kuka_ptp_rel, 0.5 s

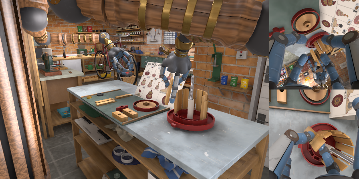R joints 68 78 -95 129 -102 62 -76, 586 -158 224, 24 46 -86, 75 -65 -14, 8, tips 0 -12 178, 116 0 177, 0 15 178, -115 0 177. L joints 78 80 -95 118 -79 55 59, 626 252 247, 24 -62 -75, 91 42 -6, 56, tips 0 38 178, 37 0 179, 0 -38 178, -37 0 179. Torso joints 471. Base. Camera -117 -721 439, 61 74 -27, 77 -64 -2

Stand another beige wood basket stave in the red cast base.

R: PTP_REL {A1 1.26, A2 -0.60, A3 -4.78, A4 -4.03, A5 -3.83, A6 -3.22, A7 -13.60}
R: GRIP(0.0)
L: PTP_REL {A1 -5.39, A2 0.93, A3 -1.79, A4 -12.87, A5 -5.38, A6 12.51, A7 -42.68}
L: GRIP(56.7)
